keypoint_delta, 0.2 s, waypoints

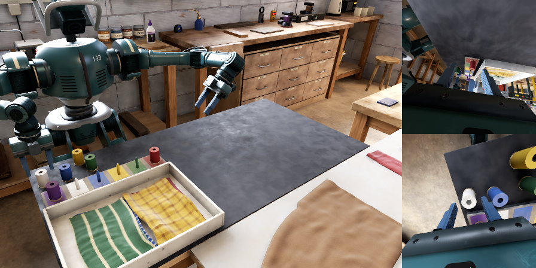R -508 583 774, -1 100 0, 81 0 59, 56. L 16 481 1039, -56 76 -32, 50 0 -87, 58. Base. Camera 651, 1 50 87, 100 -2 0

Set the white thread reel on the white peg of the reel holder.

R500534500500500500500500500 L500499499500501500500501500 B500500500
